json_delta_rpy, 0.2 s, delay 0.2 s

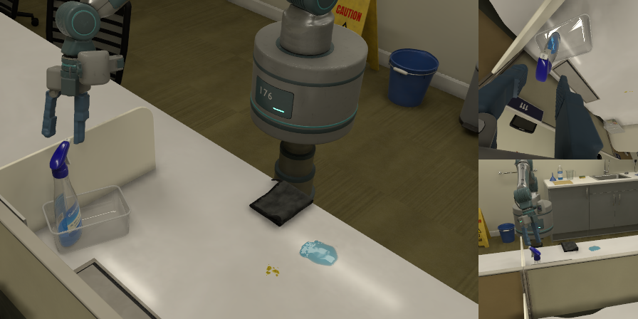R 809 -21 285, 27 19 -94, -56 83 0, 53. Camera 1341 937 1022, -60 -54 -60, -69 72 5

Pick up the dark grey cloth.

{"arm": {"position": {"x": -41.6, "y": 27.7, "z": -11.9}, "rotation": {"roll": 0.1, "pitch": 2.1, "yaw": -2.7}, "grip": 0.62}}
